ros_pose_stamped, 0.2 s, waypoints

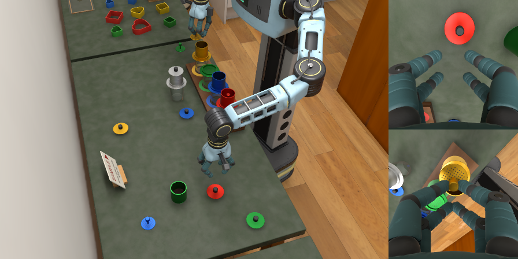R 283 -97 214, 1 -1 -100, -92 -40 0, 8, tips 18 -11 130, 19 13 131, -19 4 131, -19 -7 130. L 551 405 82, -1 -2 -100, 96 -28 -1, 29, tips 19 23 131, 19 -23 131, -19 -23 131, -19 23 131. Base. Camera 1029 1016 1128, -36 -56 -74, -84 54 0
right_pose: {position: {x: 0.2829, y: -0.0969, z: 0.2138}, orientation: {x: 0.836, y: -0.549, z: 0.005, w: 0.002}}
right_gripper: {position: 0.0080}
right_thumb: {thumb_x: 0.0185, thumb_y: -0.0114, thumb_z: 0.1304}
right_index: {index_x: 0.0186, index_y: 0.0128, index_z: 0.1307}
right_middle: {middle_x: -0.0186, middle_y: 0.0040, middle_z: 0.1306}
right_ring: {ring_x: -0.0186, ring_y: -0.0065, ring_z: 0.1302}
left_pose: {position: {x: 0.5508, y: 0.4052, z: 0.0824}, orientation: {x: 0.801, y: 0.598, z: -0.010, w: 0.003}}
left_gripper: {position: 0.0295}
left_thumb: {thumb_x: 0.0187, thumb_y: 0.0229, thumb_z: 0.1312}
left_index: {index_x: 0.0186, index_y: -0.0228, index_z: 0.1310}
left_middle: {middle_x: -0.0186, middle_y: -0.0228, middle_z: 0.1309}
left_ring: {ring_x: -0.0186, ring_y: 0.0233, ring_z: 0.1309}
base: {forward: 0.0000, left: 0.0000, turn_left: 0.000}

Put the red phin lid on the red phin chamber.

right_pose: {position: {x: 0.2683, y: -0.0742, z: 0.2065}, orientation: {x: 0.836, y: -0.549, z: 0.000, w: 0.001}}
right_gripper: {position: 0.0000}
right_thumb: {thumb_x: 0.0185, thumb_y: 0.0001, thumb_z: 0.1253}
right_index: {index_x: 0.0186, index_y: -0.0060, index_z: 0.1214}
right_middle: {middle_x: -0.0186, middle_y: -0.0143, middle_z: 0.1199}
right_ring: {ring_x: -0.0186, ring_y: 0.0105, ring_z: 0.1206}
left_pose: {position: {x: 0.5656, y: 0.4218, z: 0.0601}, orientation: {x: 0.804, y: 0.595, z: -0.004, w: 0.001}}
left_index: {index_x: 0.0186, index_y: -0.0229, index_z: 0.1309}
left_middle: {middle_x: -0.0186, middle_y: -0.0232, middle_z: 0.1308}
base: {forward: 0.0001, left: 0.0002, turn_left: 0.000}
